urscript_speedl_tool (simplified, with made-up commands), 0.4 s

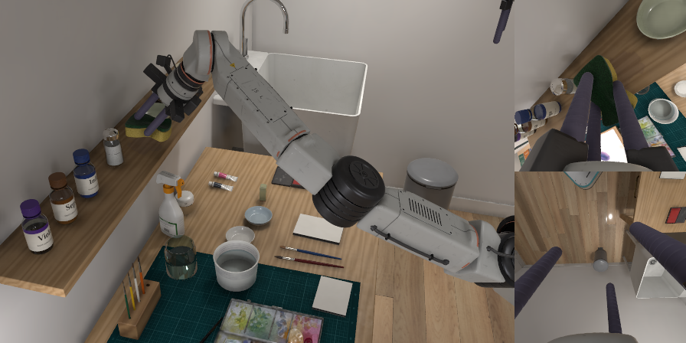R 709 467 1358, 0 100 0, -85 0 -52, 116. L -238 572 1019, -62 77 15, 57 32 75, 36. Camera 1075, 1 57 82, 100 -2 0

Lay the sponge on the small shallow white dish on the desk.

right: speedl(in_tool([0.000, 0.001, 0.000, 0.00, 0.00, 0.00]), a=5)
right: rq_move(0)
left: speedl(in_tool([-0.049, 0.145, -0.108, 0.00, 0.00, 0.00]), a=5)
left: rq_move(180)
